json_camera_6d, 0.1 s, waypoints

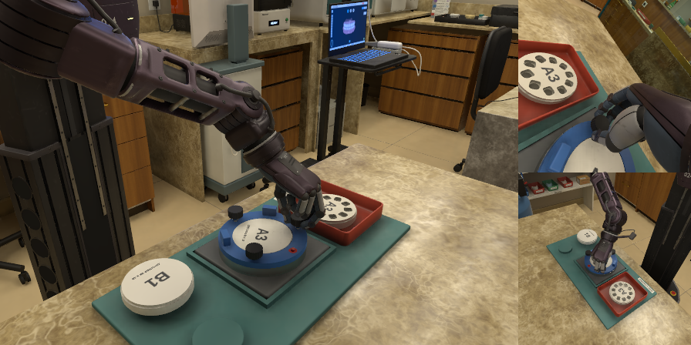R 61 74 656, -1 89 45, 95 15 -27, 15, tips 12 25 104, 23 54 105, 4 52 104, -8 34 50, -18 33 45. Base. Camera 427, 0 -89 -45
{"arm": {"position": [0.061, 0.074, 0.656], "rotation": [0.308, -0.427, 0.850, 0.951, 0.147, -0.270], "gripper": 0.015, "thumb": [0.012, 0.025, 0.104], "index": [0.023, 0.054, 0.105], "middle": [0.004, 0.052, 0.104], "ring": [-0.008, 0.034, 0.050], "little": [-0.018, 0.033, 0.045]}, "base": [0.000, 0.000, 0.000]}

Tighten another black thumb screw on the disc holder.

{"arm": {"position": [0.063, 0.073, 0.656], "rotation": [0.793, -0.273, 0.545, 0.609, 0.365, -0.704], "gripper": 0.002, "thumb": [0.015, 0.033, 0.102], "index": [0.019, 0.048, 0.103], "middle": [0.005, 0.051, 0.104], "ring": [-0.008, 0.035, 0.048], "little": [-0.018, 0.034, 0.043]}, "base": [0.000, 0.000, 0.000]}
